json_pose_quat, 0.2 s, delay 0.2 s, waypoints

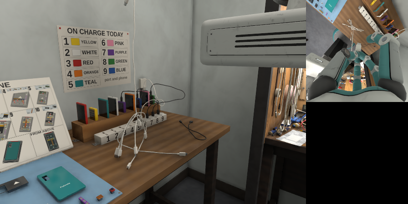R 523 63 559, 0 0 -100, -17 -99 0, 0, tips 0 1 141, 48 -16 147, 6 8 146, -5 10 147, -10 -1 147. Base. Camera -31 560 354, 65 -72 -23, -74 -67 -1
{"arm": {"position": [0.523, 0.063, 0.559], "rotation": [0.000, 0.996, -0.085, 0.002], "gripper": 0.000, "thumb": [0.000, 0.001, 0.141], "index": [0.048, -0.016, 0.147], "middle": [0.006, 0.008, 0.146], "ring": [-0.005, 0.010, 0.147], "little": [-0.010, -0.001, 0.147]}, "base": [0.000, 0.000, 0.000]}

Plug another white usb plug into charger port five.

{"arm": {"position": [0.528, 0.057, 0.555], "rotation": [-0.001, 0.996, -0.085, 0.002], "gripper": 0.002, "thumb": [0.000, 0.017, 0.127], "middle": [-0.004, -0.005, 0.136], "ring": [0.001, -0.004, 0.138], "little": [0.005, 0.001, 0.139]}}
